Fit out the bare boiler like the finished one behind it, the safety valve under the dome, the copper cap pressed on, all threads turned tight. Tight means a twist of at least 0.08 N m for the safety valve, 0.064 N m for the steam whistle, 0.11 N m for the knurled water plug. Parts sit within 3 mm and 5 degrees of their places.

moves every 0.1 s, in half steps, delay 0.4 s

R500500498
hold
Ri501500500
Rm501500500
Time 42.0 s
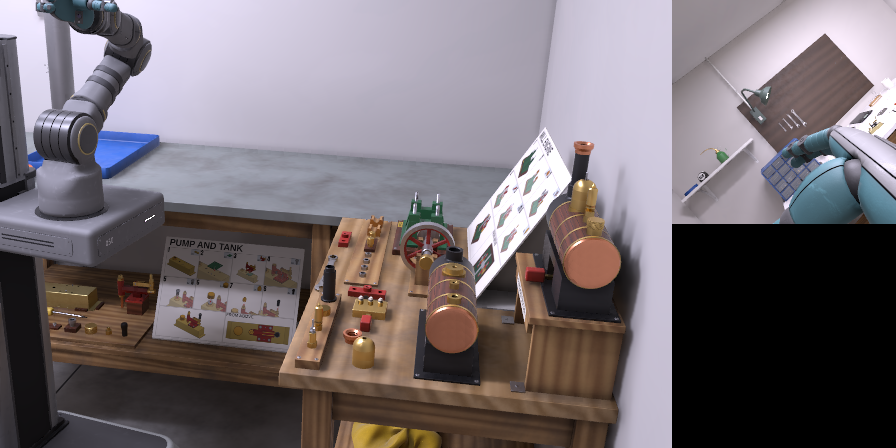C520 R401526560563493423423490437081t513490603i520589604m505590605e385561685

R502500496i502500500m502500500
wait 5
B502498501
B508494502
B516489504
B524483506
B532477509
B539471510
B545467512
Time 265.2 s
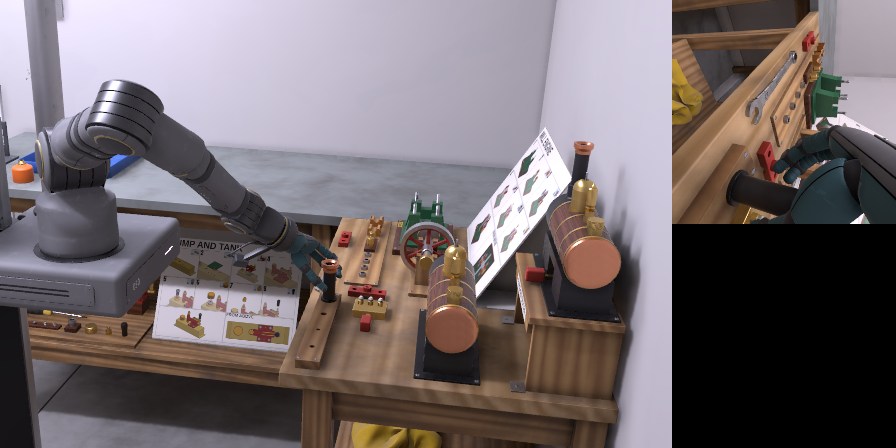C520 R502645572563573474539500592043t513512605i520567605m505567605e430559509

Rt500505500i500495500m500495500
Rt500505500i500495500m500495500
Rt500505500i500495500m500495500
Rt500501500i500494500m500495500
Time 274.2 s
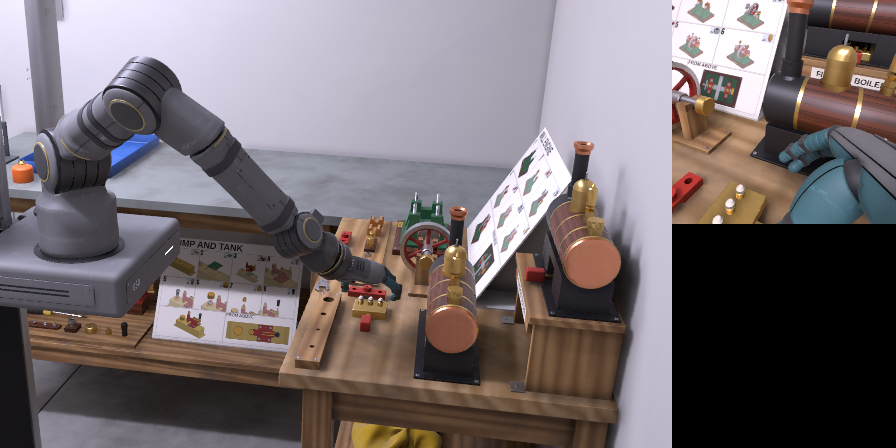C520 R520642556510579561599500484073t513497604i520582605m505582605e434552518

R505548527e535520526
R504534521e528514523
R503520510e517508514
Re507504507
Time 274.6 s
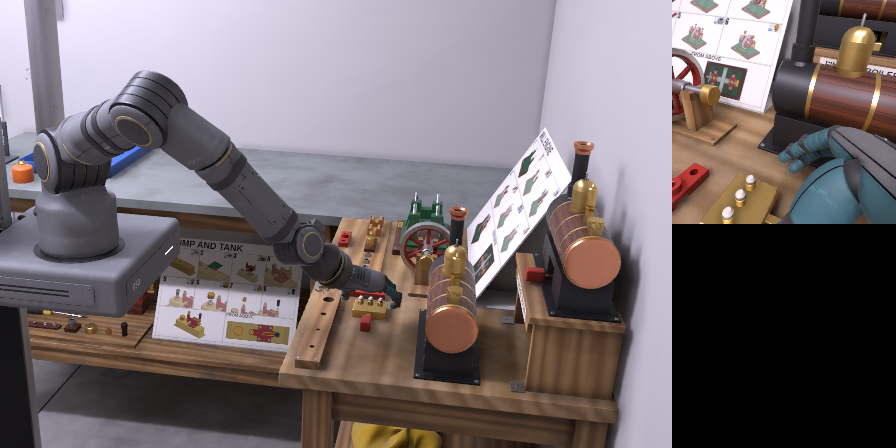C520 R521648560510578561599500485073t513497604i520582605m505582605e436557516

hold
hold
Rm500501500
hold
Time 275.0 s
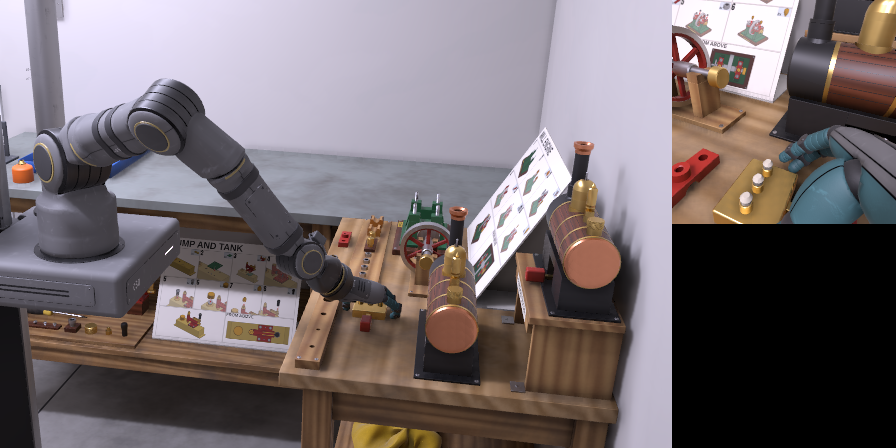C520 R521654563510579561599500485073t513497604i520582605m505582605e442560520

R500502502
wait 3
Rt500503500i500498500m499498500
Rt500506500i500496500m500495500
Ri500496500
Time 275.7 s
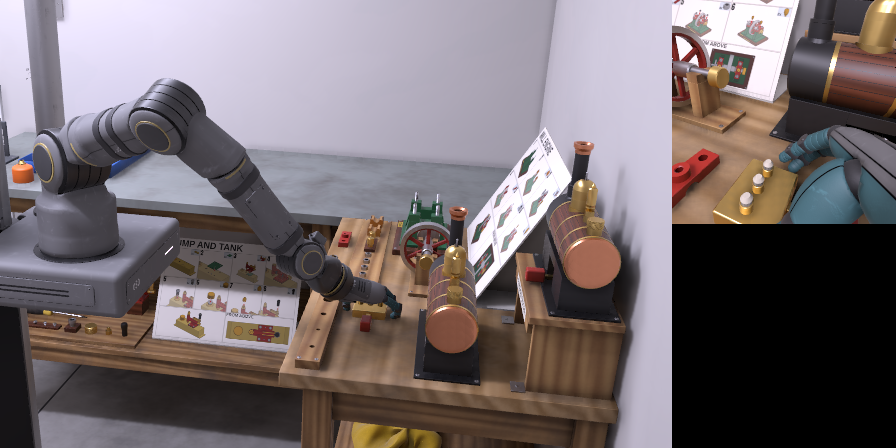C520 R521654564510579561599499484073t513497604i520582605m506582605e442560521

Rt500505500i500496500m500495500
Rt500505500i500496500m499495500
Rt500501500i500496500m499495500
Rt500499500i500496500m499495500
Ri500501500m499495500
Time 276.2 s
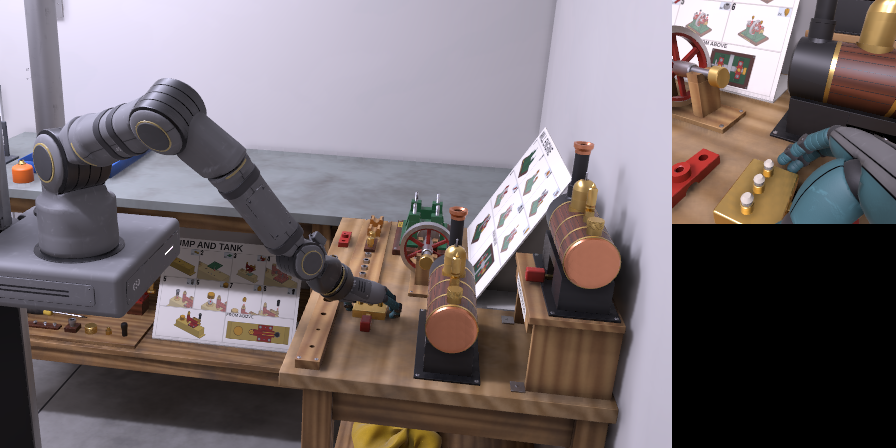C520 R521654564510579561599499485065t513502604i520578606m506580605e442560521

Rm499495500
Rm499495500
Rm500495500
Rt500503500i500499500m500499500
Rt500509500i499497500m499497500
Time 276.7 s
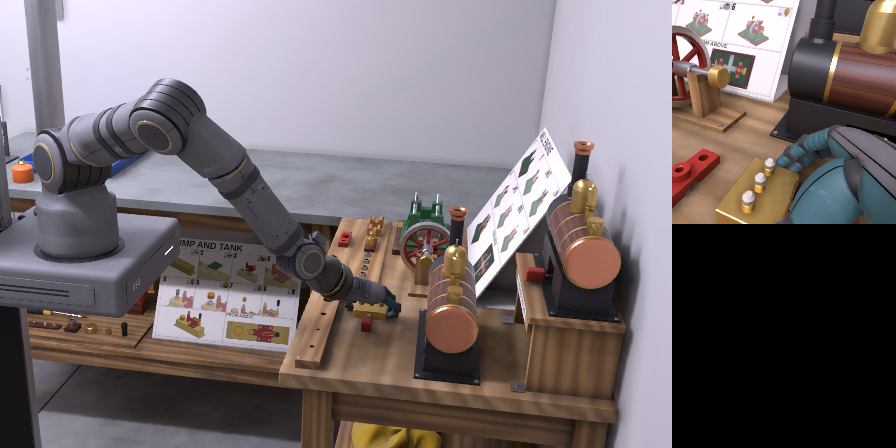C520 R521654564510579561599499485060t513503604i520575606m506575605e442560521

Rt500514500i499494500m499495500
Rt501514500i499494500m499493499
Rt501514499i500493500m499491499
Rm499490499
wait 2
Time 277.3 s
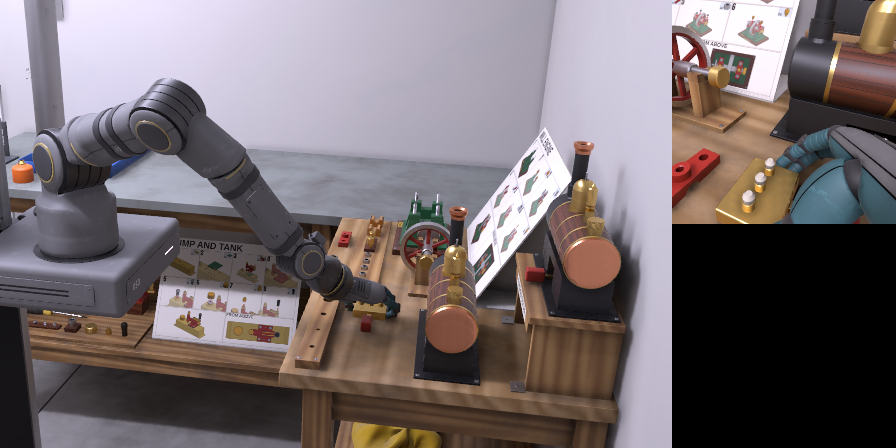C520 R521654564510579561599499485056t513505604i520574605m506574605e442560521

R500482498500506502500
R501468494500514502500
R503466486500534502500
R504478478500552500500
R507490475500556498500
R507494475500548498500
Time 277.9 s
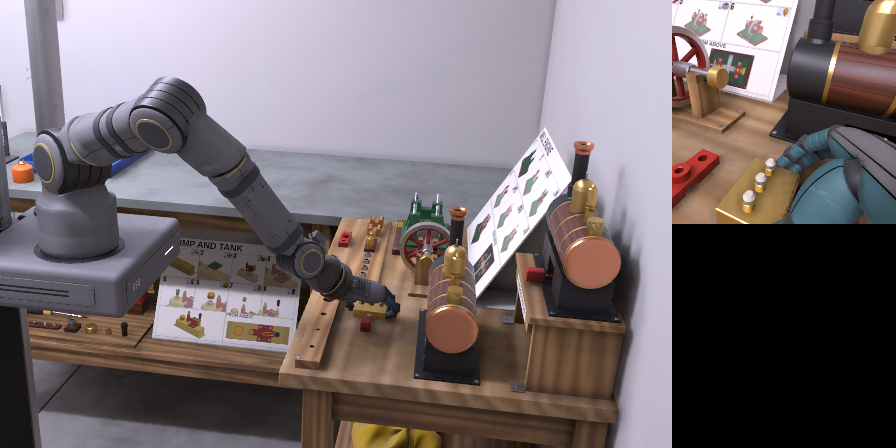C520 R521653563511579561599500483055t513505604i520573605m505573605e442559521

R504498478500538500500e513482584
R502504482500534502500e516488618
R501504486500534502500e516500667
R504502484498534500500e507522698
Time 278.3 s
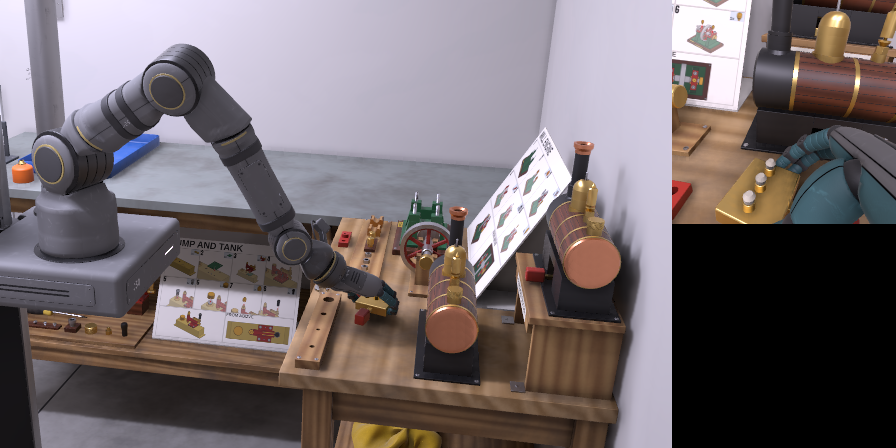C520 R523649560527578556590500456055t513505604i520573605m505573605e443549535

R508494485498534498500e494546705
R510490485498534498500e480566689
R510490485498538498500e469576660
R510494479498550500500e461586637
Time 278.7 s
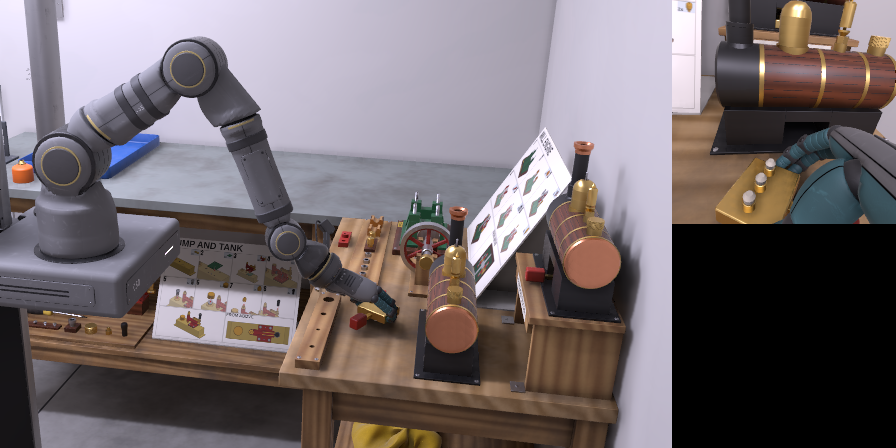C520 R523651556537579549578502438055t513505604i520573605m505573605e446547554

R511496473498564498500e460580608
R513496471498574498500e468562573
R511498469498578498500t500515499m500492499e484538537
R512502467500578500500e506518503
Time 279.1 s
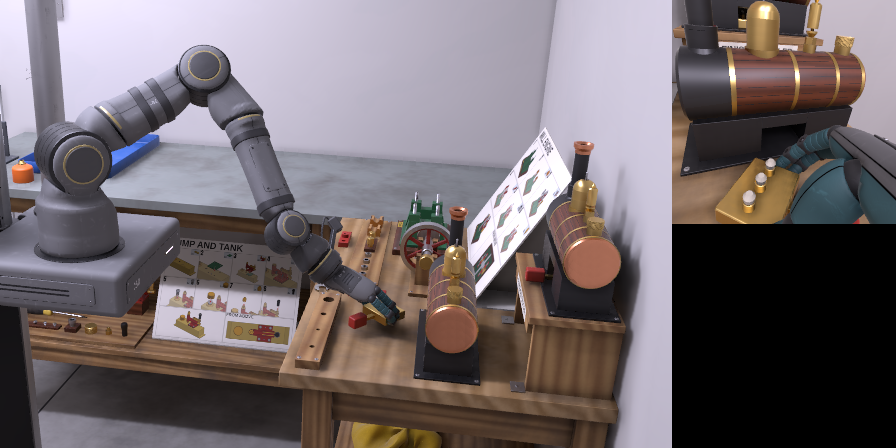C520 R525650553548578539563501422055t513505604i520573605m505573605e444556586

R514504465500574500500e525506476
R523510472498556500500e536506462
R526516481498534500500e536512462
R521516490
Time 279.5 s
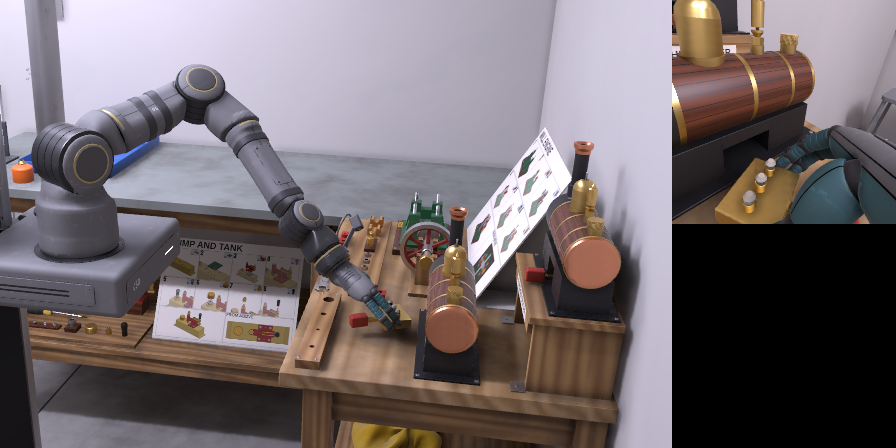C520 R527649547561578515524500403055t513505604i520573605m505573605e439567601

R511510495500504500500
R502502498
hold
hold
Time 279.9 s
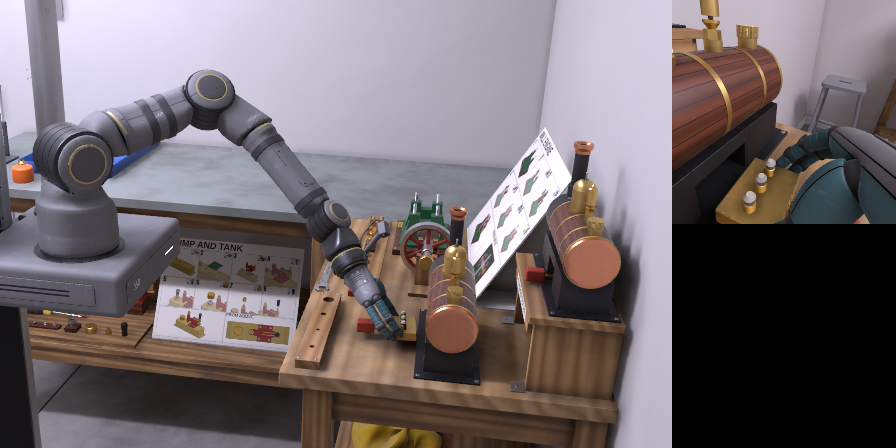C520 R531651543562578495492500400055t512505604i520573605m505573605e444568596

hold
hold
R500498496
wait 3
R506500499500496500500
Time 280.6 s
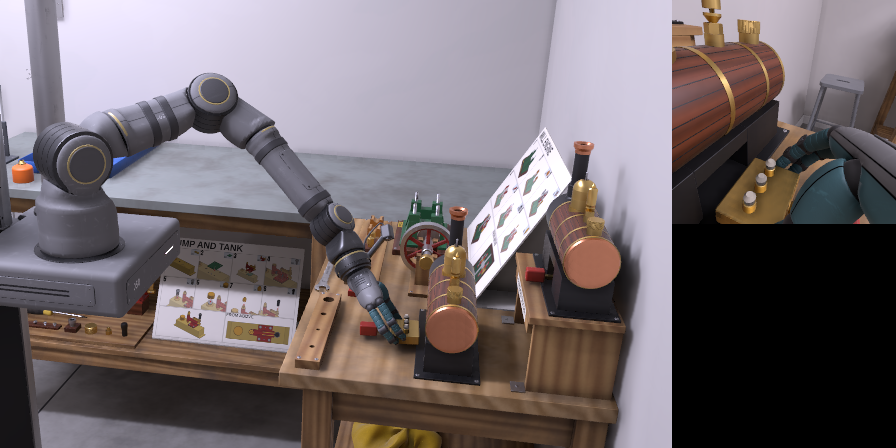C520 R532652542562578494492499400055t512505604i520573605m505573605e445569594

R512502497500492500500
R514502498
R512500497e510496485
R508498497e508492485
R507498495e508492485
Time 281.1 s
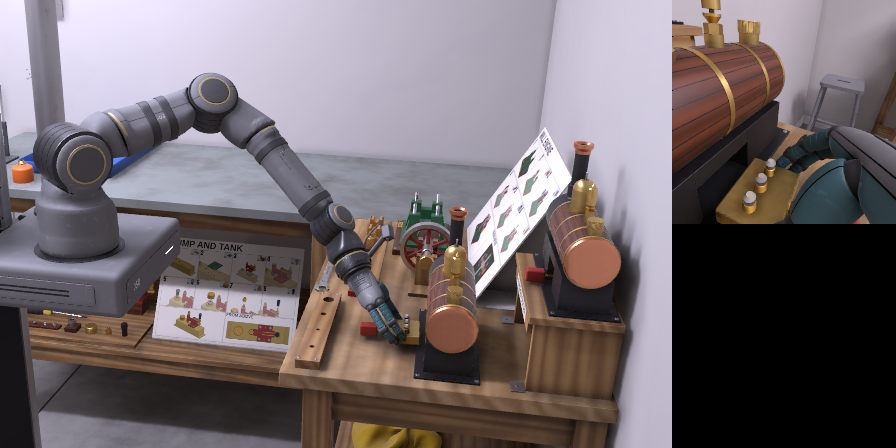C520 R532652542562578495492499400055t512505604i520573605m505573605e445570594

R505498494502502500500e507498489
R504498496502504500500e505496488
R504500498502506500500e507496487
R506500501500508500500e510498483
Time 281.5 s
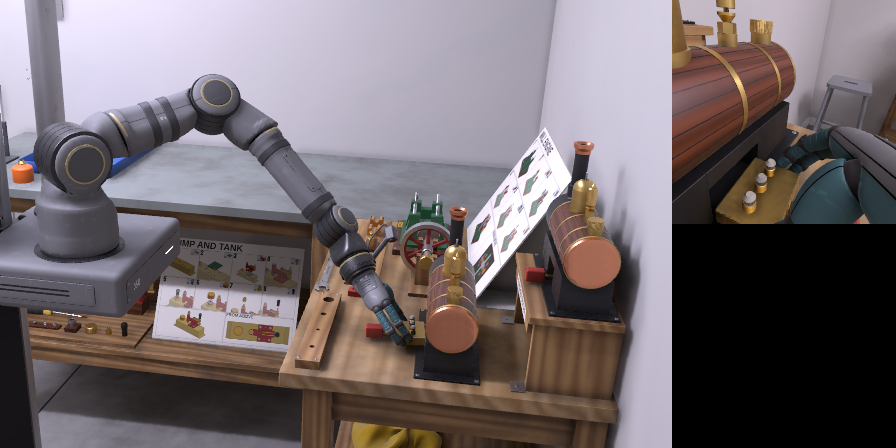C520 R535652542562578497495499400055t512505604i520573605m505573605e447569592

R510500503500510500500e512502483
R514500501500512500500e512506481
R516502502e514506477
R514502499e512506481
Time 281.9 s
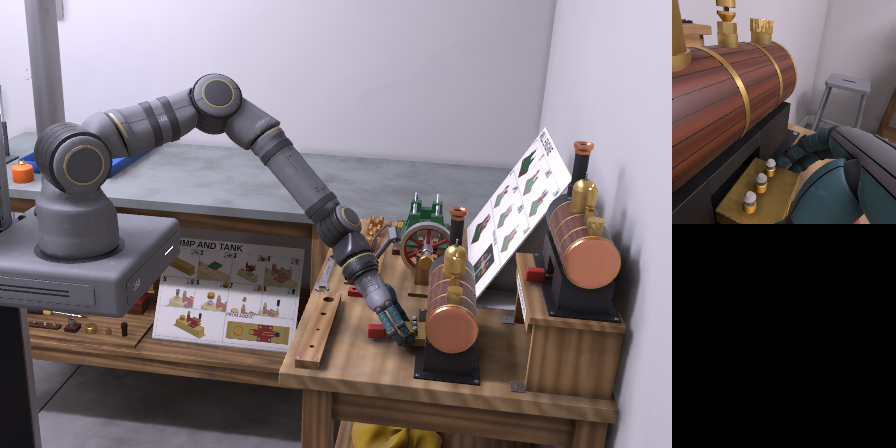C520 R536652541562578496493500400055t512505604i520573605m505573605e448569590

R510502497e507504489
Re502502496
hold
hold
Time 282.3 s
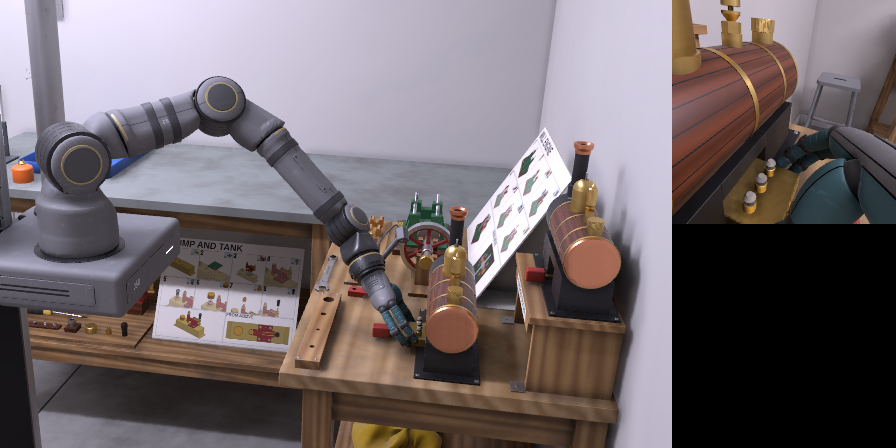C520 R538653542562578492487500401055t512505604i520573605m505573605e450570586

Rt501511500i499496500m500494499
Rt500504500i500499500m500498500
Rt500499500i500501500m500501500e500496496
Rt500499500i500501500m500501500
